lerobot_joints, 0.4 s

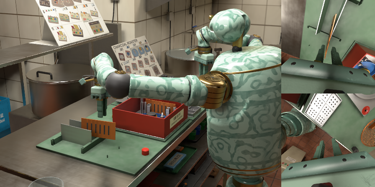R joints 110 70 -83 128 148 -126 44, 380 -297 1037, 0 -1 -100, 87 -49 0, 25. L joints 111 48 -98 91 134 -119 98, 530 307 991, -5 12 -99, 26 -96 -13, 22. Torso joints 278. Base. Camera -457 1361 1567, 57 -76 -32, -80 -60 -1
{"right_j1.pos": 110.4, "right_j2.pos": 69.7, "right_j3.pos": -83.1, "right_j4.pos": 128.1, "right_j5.pos": 148.0, "right_j6.pos": -126.5, "right_j7.pos": 44.1, "right_grip.pos": 23, "left_j1.pos": 110.8, "left_j2.pos": 48.2, "left_j3.pos": -98.4, "left_j4.pos": 91.2, "left_j5.pos": 134.4, "left_j6.pos": -119.0, "left_j7.pos": 98.1, "left_grip.pos": 20, "t1.pos": 278.0, "forward.pos": 0.0, "left.pos": 0.0, "turn_left.pos": 0.0}

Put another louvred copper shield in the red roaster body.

{"right_j1.pos": 110.4, "right_j2.pos": 69.8, "right_j3.pos": -83.1, "right_j4.pos": 128.1, "right_j5.pos": 148.0, "right_j6.pos": -126.5, "right_j7.pos": 44.1, "right_grip.pos": 23, "left_j1.pos": 108.1, "left_j2.pos": 48.9, "left_j3.pos": -98.1, "left_j4.pos": 91.9, "left_j5.pos": 131.0, "left_j6.pos": -116.5, "left_j7.pos": 96.9, "left_grip.pos": 20, "t1.pos": 278.0, "forward.pos": 0.0, "left.pos": 0.0, "turn_left.pos": 0.0}
